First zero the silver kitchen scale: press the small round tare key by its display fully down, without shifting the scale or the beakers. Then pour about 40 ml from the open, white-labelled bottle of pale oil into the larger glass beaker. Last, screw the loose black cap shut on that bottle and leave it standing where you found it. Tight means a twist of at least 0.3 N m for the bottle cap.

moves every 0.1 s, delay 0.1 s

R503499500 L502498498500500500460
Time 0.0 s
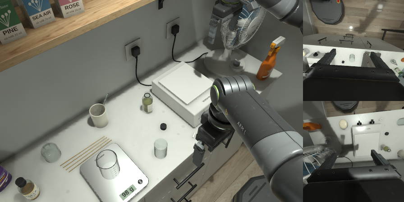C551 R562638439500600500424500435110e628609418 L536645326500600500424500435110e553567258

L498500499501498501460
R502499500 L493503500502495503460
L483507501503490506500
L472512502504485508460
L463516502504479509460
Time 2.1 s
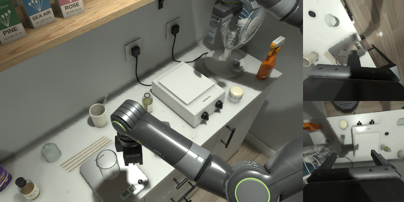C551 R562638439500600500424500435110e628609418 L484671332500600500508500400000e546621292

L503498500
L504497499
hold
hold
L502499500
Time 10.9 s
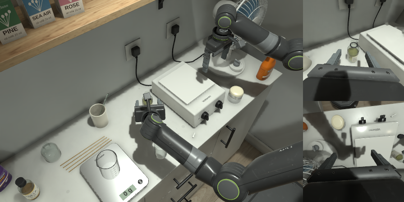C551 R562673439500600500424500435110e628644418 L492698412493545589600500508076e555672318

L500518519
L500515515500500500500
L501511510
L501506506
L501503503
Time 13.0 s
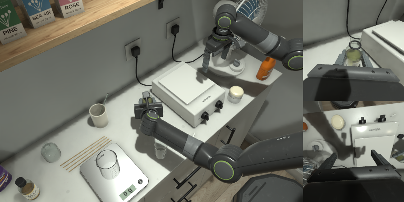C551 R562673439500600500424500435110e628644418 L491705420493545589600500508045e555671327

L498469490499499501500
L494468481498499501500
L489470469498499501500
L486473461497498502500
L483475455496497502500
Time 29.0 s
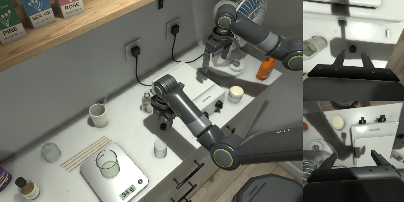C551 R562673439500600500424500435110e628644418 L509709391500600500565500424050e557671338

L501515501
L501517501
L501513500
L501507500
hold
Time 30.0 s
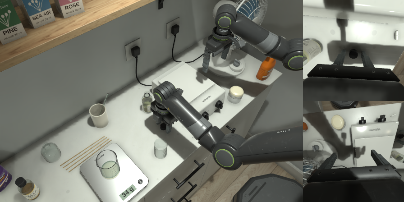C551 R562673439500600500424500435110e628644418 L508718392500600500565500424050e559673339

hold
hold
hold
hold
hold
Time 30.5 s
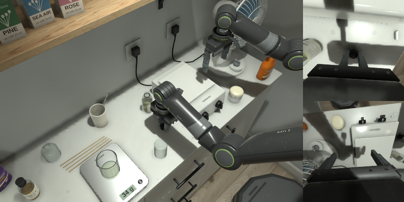C551 R562673439500600500424500435110e628644418 L508718392500600500565500424025e559673339

hold
L501491500500498501500
L500483501500494501500
L498472504500486500500
L495462509500477500500
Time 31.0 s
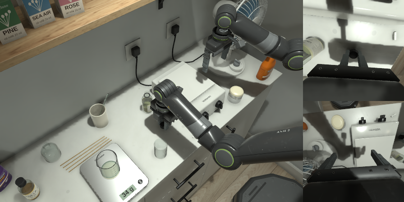C551 R562673439500600500424500435110e628644418 L508713392500600500570500429025e557671340

L490454515500468500500
L487451521500461500500
L482455528500457500500
L479464531500457500500
L480476531500462501500
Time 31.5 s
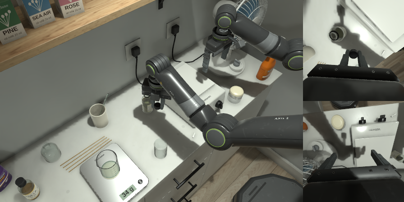C551 R562673439500600500424500435110e628644418 L500690404500600500600500490025e549651355

L483487527500469501500
L488496519501479501500
L493502512501488501500
L498504505500494501500
L502502500
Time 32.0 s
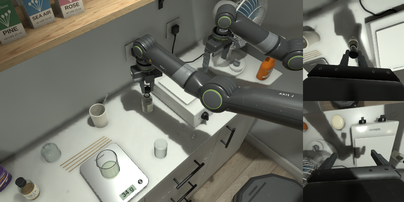C551 R562673439500600500424500435110e628644418 L492686416501600500594500533025e548632368

hold
hold
hold
hold
hold
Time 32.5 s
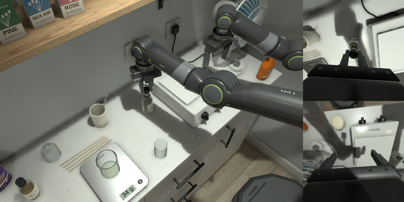C551 R562673439500600500424500435110e628644418 L491687416500600500594500534025e548632368

L505501498
L506502498
L505502497
L504501497
L504501498
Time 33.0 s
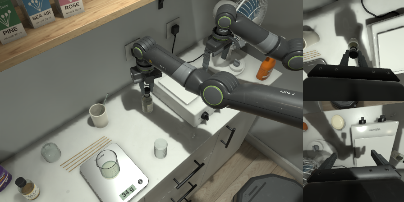C551 R562673439500600500424500435110e628644418 L492688416500600500594500534025e548634368

L504502498
L504502498
L504502498
L504502498
L504503498
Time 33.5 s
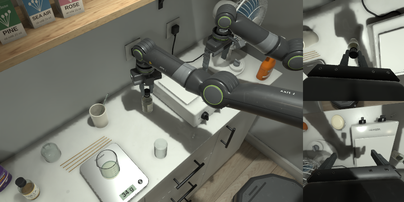C551 R562673439500600500424500435110e628644418 L492690416500600500594500534025e548633368

L505502498
L505502497
L505504497
L505505497
L504499498500500500500
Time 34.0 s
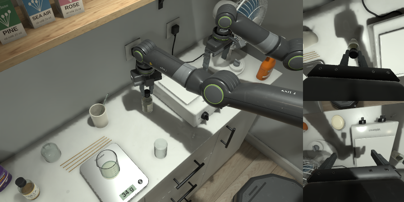C551 R562673439500600500424500435110e628644418 L492691416500600500594500534025e548632369

hold
hold
hold
hold
hold
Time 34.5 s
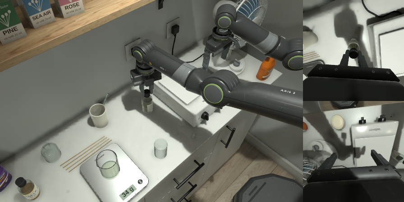C551 R562673439500600500424500435110e628644418 L492691416500600500594500534025e548633368

L505500497500504500500
L505502497500515500500
L504505497500527500500
L504507497500537500500
L505508497500543500500
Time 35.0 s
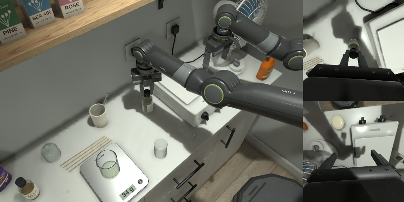C551 R562673439500600500424500435110e628644418 L492691416500600500600500505025e548632369

L504509497499546500500
L504510497499547500500
L504510497500547500500
L504510497500548500500
L504510497499548500500
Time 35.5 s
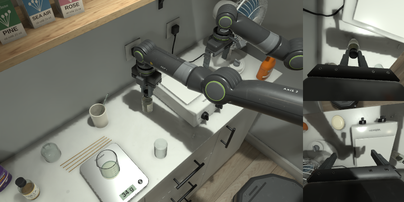C551 R562673439500600500424500435110e628644418 L492691416499600500574501433025e548631369

L504510497499547500500
L504509497500547500500
L504509497500547500500
L504510497499547500500
L504510497499547500500
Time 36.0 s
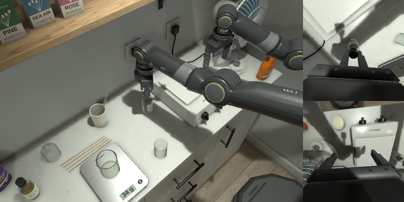C551 R562673439500600500424500435110e628644418 L492692416499600500495500400025e548632369

L504509497500547500500
L504510497500547500500
L504510497499548500500
L504510497499548500500
L504510497499547500500
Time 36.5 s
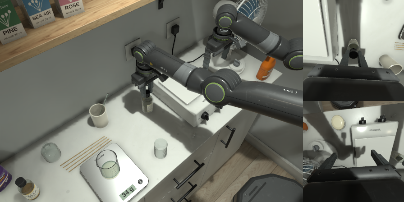C551 R562673439500600500424500435110e628644418 L492692416499600500414499449025e549631369

L504509497500547500500
L504509497500547499500
L504510497499547499500
L505510497499542500500
L505510497500533500500
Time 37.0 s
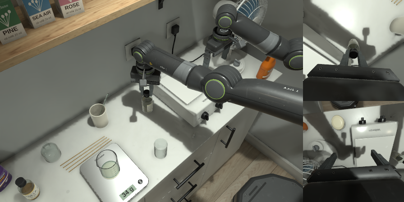C551 R562673439500600500424500435110e628644418 L492692416500600500403500526025e548628370

L505510497500521500500
hold
hold
R496497499499493503470 L505503497
R491494498498485507500 L505496497
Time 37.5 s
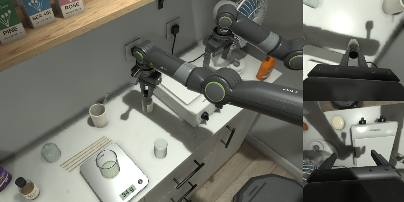C551 R562673439500600500425500434110e628644418 L492692416499600500417499556025e549633369

R488491497497481509500 L506485497503500500500
R488490495497480510500 L509473496506500502500
R489488493498479511500 L511468494508500503500
R488486491499477512500 L514465495511501504500
R486486491499476513500 L515463495513501505500
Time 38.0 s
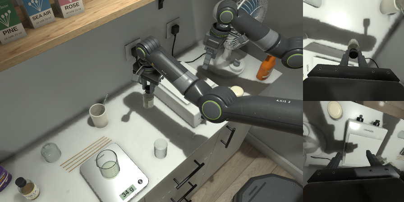C551 R554668437483598492457486411080e628643420 L494681415496599510417491556025e547647357

R482483489499473516500 L517461494516503506500
R479478486501468520500 L520457493519505508500
R479472483503465523500 L524452491521508510500
R480468483504464525500 L526449490520511511500
R481465484506465527500 L527448490517514512500
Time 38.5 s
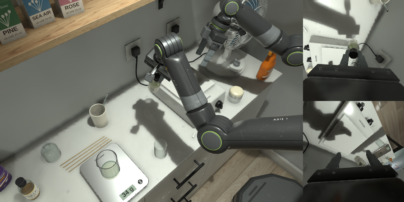C551 R542656429459588477520484403080e628641422 L505658410484589543427460555025e544655336

R483463485508467529500 L527447491514517513500
R485463485509470529500 L527447490511519513500
R488463486510473528500 L527449489508521513500
R491464487510476527500 L526451489505522513500
R494466489509480525500 L523456490502520513500
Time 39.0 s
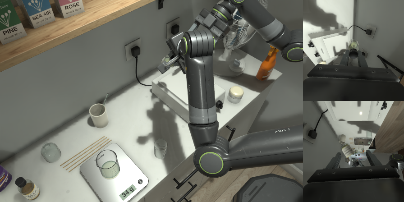C551 R532636421436565459569524432080e628638424 L518631404484573566460434564025e536644320

R497470491508484522500 L519465492501516511500
R499476493507488518500 L514476495500511507500
R498484494505492512500 L509486497500507504500
R496494494502496506500 L504493498
R493504493
